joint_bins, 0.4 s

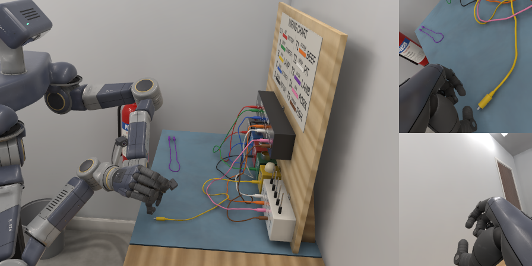R joints 58 42 -86 127 128 83 -75, 510 -267 311, 96 -14 -24, 8 -71 70, 11, tips 18 29 107, 18 66 108, 6 44 74, -10 40 66, -21 39 60. L joints -10 96 -118 77 91 -100 161, 434 14 39, -1 0 -100, -23 -97 0, 10, tips 17 -29 106, 18 -64 108, 6 -44 74, -10 -40 66, -21 -39 60. Torso joints 558. Base. Camera 580 -992 786, -2 91 -41, 100 5 7

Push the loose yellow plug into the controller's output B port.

80 155 166 135 139 154 107 28 128 128 128 128 128 128 128 128 128 128 128 128 128 128 128 121 112 121 108 120 137 123 26 128 128 128 128 128 128 128 128 128 128 128 128 128 128 128 128 128 128 128
